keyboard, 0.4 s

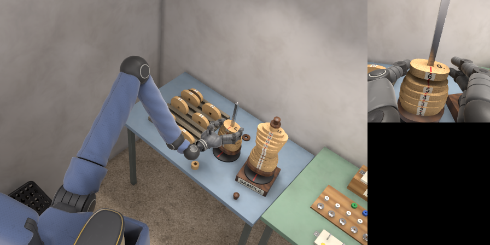R 328 1445 1337, 75 1 67, 66 -14 -74, 92, tips 0 -54 177, 15 63 178, -15 58 178. Base. Camera 1645, 5 73 68, 100 -7 0

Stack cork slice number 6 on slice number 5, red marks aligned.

> f10 s1 x15
